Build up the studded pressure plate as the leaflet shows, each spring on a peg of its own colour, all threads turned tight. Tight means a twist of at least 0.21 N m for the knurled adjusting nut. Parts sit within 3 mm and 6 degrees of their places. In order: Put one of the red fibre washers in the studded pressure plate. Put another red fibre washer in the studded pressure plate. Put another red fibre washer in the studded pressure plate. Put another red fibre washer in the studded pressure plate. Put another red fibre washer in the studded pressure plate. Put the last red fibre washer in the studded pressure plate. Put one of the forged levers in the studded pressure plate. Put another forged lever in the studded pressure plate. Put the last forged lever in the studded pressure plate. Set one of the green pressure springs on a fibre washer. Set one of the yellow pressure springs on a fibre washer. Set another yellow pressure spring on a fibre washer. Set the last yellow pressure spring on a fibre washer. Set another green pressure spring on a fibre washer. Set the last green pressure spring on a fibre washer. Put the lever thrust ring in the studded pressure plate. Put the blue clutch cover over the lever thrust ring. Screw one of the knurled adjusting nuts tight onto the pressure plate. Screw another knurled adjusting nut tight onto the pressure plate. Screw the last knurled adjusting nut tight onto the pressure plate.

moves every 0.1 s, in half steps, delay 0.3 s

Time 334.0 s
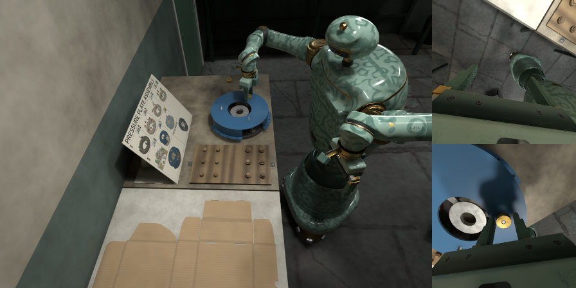C549 R522713511500600500527500596038e544668579 L580680366500600501485500599110e651617355

R502500501500384500500
R500500500500384500500
R500498500500384500500
R502498501501384498500
R502498501501384498500
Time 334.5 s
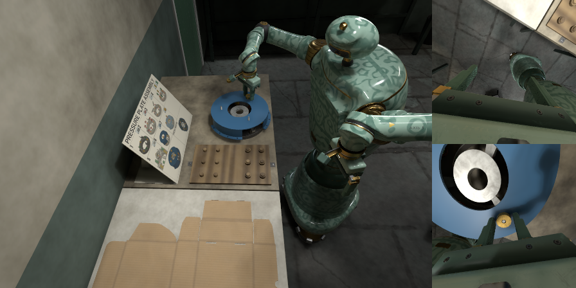C549 R522714511500600500425500567038e545663579 L580680366500600501485500599110e651617355

R500500500500384500500
R500500500500384500500
R500498500500384500500
R500498500501384498500
R503500499501384498500
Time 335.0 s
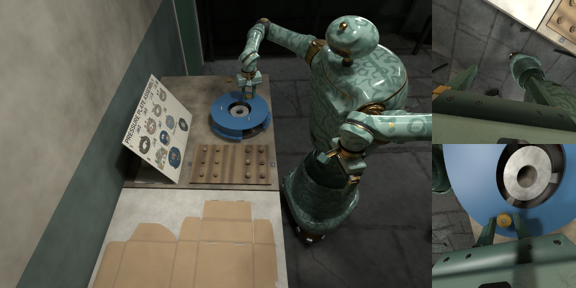C549 R522714511500600501407500463038e545659579 L580680366500600501485500599110e651617355

R502500501500386500500
R500498500500398500500
R500498500501418498500
R500500500501454498500
R500500500500486500500
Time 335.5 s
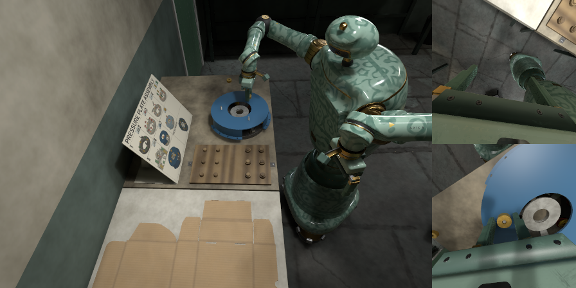C549 R522713511499600500490500401038e546655579 L580680366500600501485500599110e651617355

hold
R502498501
hold
hold
R500500500500500500462
